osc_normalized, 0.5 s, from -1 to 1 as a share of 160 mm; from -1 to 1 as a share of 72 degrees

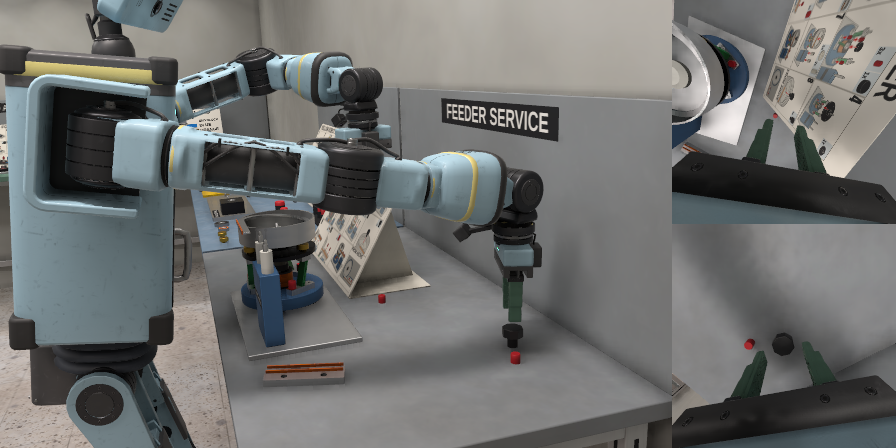R 623 -252 71, -1 0 -100, 35 94 0, 50. L 482 116 245, 0 0 -100, 99 15 0, 31. Base. Camera 101 -1165 494, 23 94 -24, 97 -25 -6

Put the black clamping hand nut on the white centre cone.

[0.008, -0.012, -0.155, -0.005, 0.004, 0.006, 0.10, 0.000, 0.000, 0.000, 0.000, 0.000, 0.000, 0.44, 0.000, 0.000, 0.000]
